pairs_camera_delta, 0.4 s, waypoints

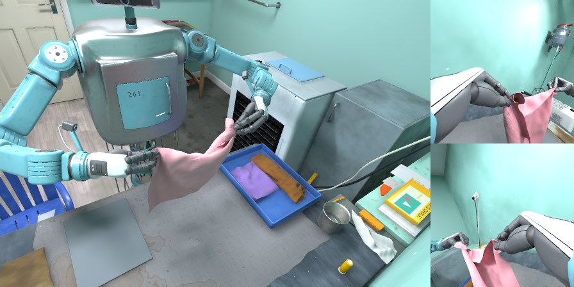R -152 30 591, 70 -14 70, 71 22 -67, 0, tips 15 41 125, 21 49 125, 4 44 124. L 68 -46 733, -76 63 -15, -46 -37 80, 0, tips 17 -40 126, 24 -51 126, 4 -47 125. Base. Camera 814, 9 -77 -64

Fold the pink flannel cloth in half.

R: position x=+5 y=-41 z=-23 rotation rx=-13.3 ry=-2.6 rz=+7.0 thumb thumb_x=+3 thumb_y=+26 thumb_z=-11 index index_x=-2 index_y=-17 index_z=-8 middle middle_x=+1 middle_y=-6 middle_z=-3 | L: position x=-7 y=+29 z=+21 rotation rx=-3.5 ry=-4.3 rz=+13.3 thumb thumb_x=-1 thumb_y=-18 thumb_z=-6 index index_x=-4 index_y=+12 index_z=-5 middle middle_x=+1 middle_y=+4 middle_z=-2
